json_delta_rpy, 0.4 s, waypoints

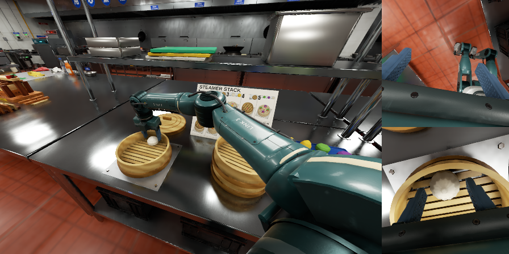R 644 -157 877, 9 -10 -99, -76 -65 -1, 68. L 372 403 1208, 0 0 -100, 0 -100 0, 110. Base. Head -32 34. Camera 105 -47 1283, 70 -44 -56, -53 -85 0

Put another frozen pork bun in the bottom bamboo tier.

{"right": {"position": {"x": -41.0, "y": -48.2, "z": 47.4}, "rotation": {"roll": 1.4, "pitch": 0.6, "yaw": -7.6}, "grip": 0.66}, "left": {"position": {"x": -0.1, "y": -0.1, "z": 0.1}}, "base": {"forward": -0.2, "left": -0.1, "turn_left": 0.0}}
